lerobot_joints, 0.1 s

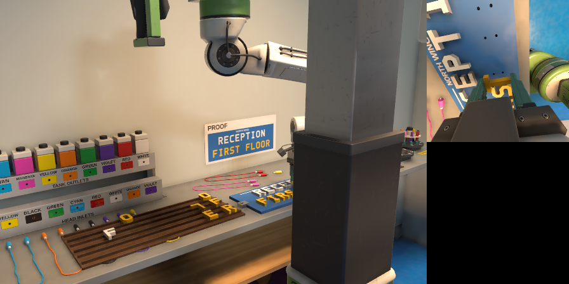R joints 118 83 -128 88 -97 52 -116, 428 -422 908, 0 0 -100, -100 -1 0, 49. Torso joints 604. Base. Camera -552 637 1406, 81 -54 -23, -56 -83 -2
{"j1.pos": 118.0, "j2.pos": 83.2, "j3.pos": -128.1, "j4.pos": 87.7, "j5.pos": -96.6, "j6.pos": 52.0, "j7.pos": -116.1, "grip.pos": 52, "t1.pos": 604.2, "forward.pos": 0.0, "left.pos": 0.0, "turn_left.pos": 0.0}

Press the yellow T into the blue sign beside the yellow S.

{"j1.pos": 117.7, "j2.pos": 82.7, "j3.pos": -128.4, "j4.pos": 87.2, "j5.pos": -97.1, "j6.pos": 51.7, "j7.pos": -115.9, "grip.pos": 41, "t1.pos": 604.3, "forward.pos": 0.0, "left.pos": 0.1, "turn_left.pos": 0.0}
